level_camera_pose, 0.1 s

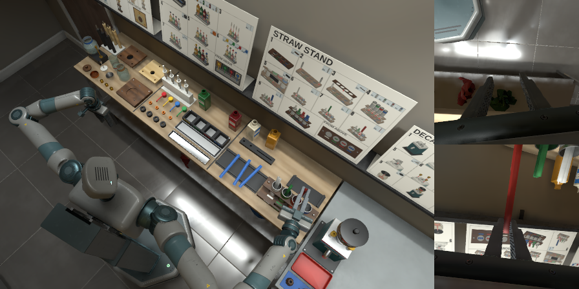R 364 1184 377, 46 14 88, -88 0 47, 13. L -675 1403 873, 0 100 0, -88 0 47, 55. Base. Camera 1488, -1 89 46, 100 2 0
R591796344546514588412500547013 L331851468500600500412500547055 B500500500

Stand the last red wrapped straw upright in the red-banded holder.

R591805344546515587412500547000
